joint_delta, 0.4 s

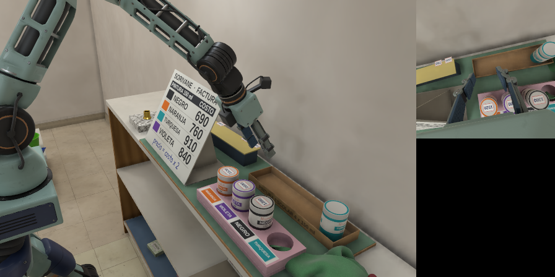R joints -15 31 -48 107 64 38 107, 600 -180 168, 51 0 -86, 2 -100 1, 59. Torso joints 363. Base. Camera 69 -786 597, 46 76 -46, 86 -51 1

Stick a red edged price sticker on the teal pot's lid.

R436587477341416572705477
